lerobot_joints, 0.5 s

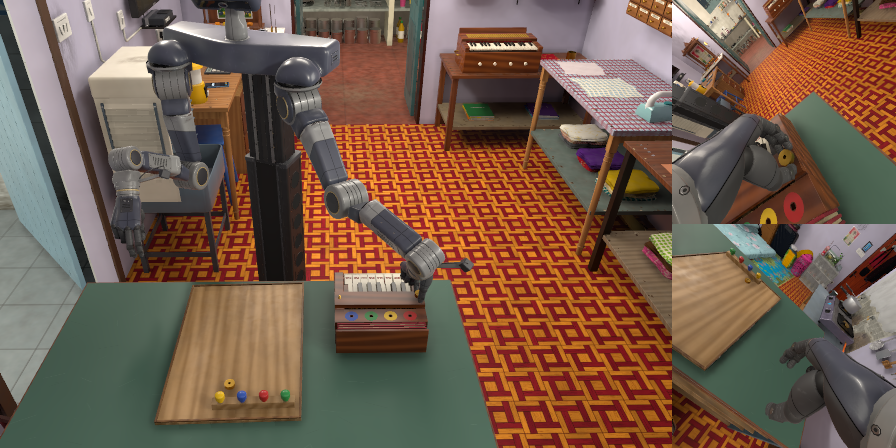R joints -34 10 32 114 12 -89 -26, 440 -118 998, 0 0 -100, 86 50 0, 64, tips 15 7 125, 24 86 125, 6 86 125, -10 40 66, -22 39 59. L joints 55 57 5 29 -28 -114 137, 267 639 937, 0 0 -100, 94 34 0, 20, tips 16 -28 124, 24 -64 125, 7 -64 125, -10 -40 65, -21 -39 59. Torso joints 709. Base. Camera 1338 856 1890, -76 -32 -56, -39 92 0
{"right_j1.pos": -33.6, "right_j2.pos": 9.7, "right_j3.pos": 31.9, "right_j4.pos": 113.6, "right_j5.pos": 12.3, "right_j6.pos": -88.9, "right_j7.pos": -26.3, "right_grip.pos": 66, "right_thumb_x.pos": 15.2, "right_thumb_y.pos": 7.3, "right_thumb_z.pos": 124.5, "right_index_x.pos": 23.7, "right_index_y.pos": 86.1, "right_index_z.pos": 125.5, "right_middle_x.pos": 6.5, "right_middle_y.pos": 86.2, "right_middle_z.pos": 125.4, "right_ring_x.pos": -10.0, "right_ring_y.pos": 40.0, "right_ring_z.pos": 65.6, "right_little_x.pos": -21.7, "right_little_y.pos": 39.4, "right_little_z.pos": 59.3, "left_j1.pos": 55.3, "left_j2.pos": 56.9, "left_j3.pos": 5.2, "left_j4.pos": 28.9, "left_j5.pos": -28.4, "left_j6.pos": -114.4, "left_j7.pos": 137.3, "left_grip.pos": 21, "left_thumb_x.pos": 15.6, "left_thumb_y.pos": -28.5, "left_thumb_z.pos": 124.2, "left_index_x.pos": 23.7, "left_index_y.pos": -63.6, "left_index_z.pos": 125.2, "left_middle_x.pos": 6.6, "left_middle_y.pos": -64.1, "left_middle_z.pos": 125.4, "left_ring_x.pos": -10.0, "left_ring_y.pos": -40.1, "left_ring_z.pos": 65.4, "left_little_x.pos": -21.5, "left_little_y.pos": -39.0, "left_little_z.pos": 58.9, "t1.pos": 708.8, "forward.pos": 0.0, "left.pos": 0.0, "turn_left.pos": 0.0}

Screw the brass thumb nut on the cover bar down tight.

{"right_j1.pos": -33.6, "right_j2.pos": 9.6, "right_j3.pos": 31.9, "right_j4.pos": 113.7, "right_j5.pos": 12.3, "right_j6.pos": -88.9, "right_j7.pos": -26.2, "right_grip.pos": 67, "right_thumb_x.pos": 15.2, "right_thumb_y.pos": 7.6, "right_thumb_z.pos": 124.5, "right_index_x.pos": 23.7, "right_index_y.pos": 86.0, "right_index_z.pos": 125.5, "right_middle_x.pos": 6.4, "right_middle_y.pos": 86.3, "right_middle_z.pos": 125.4, "right_ring_x.pos": -10.1, "right_ring_y.pos": 40.0, "right_ring_z.pos": 65.4, "right_little_x.pos": -21.4, "right_little_y.pos": 39.5, "right_little_z.pos": 59.3, "left_j1.pos": 60.2, "left_j2.pos": 33.7, "left_j3.pos": -13.0, "left_j4.pos": 67.7, "left_j5.pos": -30.7, "left_j6.pos": -101.9, "left_j7.pos": 88.2, "left_grip.pos": 5, "left_thumb_x.pos": 15.1, "left_thumb_y.pos": -39.9, "left_thumb_z.pos": 122.2, "left_index_x.pos": 23.2, "left_index_y.pos": -58.2, "left_index_z.pos": 123.9, "left_middle_x.pos": 6.3, "left_middle_y.pos": -58.9, "left_middle_z.pos": 123.2, "left_ring_x.pos": -9.9, "left_ring_y.pos": -40.1, "left_ring_z.pos": 60.1, "left_little_x.pos": -20.4, "left_little_y.pos": -40.2, "left_little_z.pos": 54.6, "t1.pos": 708.8, "forward.pos": 0.0, "left.pos": 0.0, "turn_left.pos": 0.0}
